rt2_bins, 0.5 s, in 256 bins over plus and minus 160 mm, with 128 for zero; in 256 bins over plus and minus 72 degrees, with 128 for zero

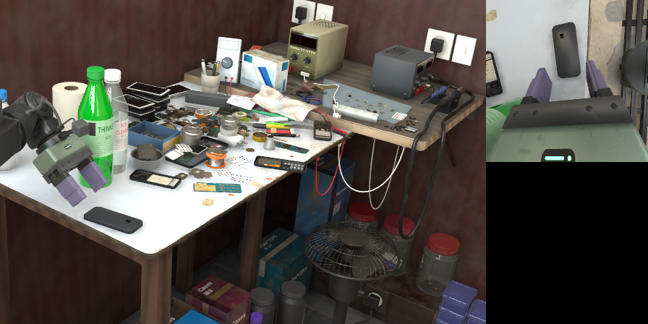R 590 109 52, 13 -71 -69, -99 -17 0, 60. Base. Camera -282 -785 709, 77 48 -42, 56 -82 9

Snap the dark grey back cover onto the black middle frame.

0 127 129 138 128 128 128 93 128 128 128
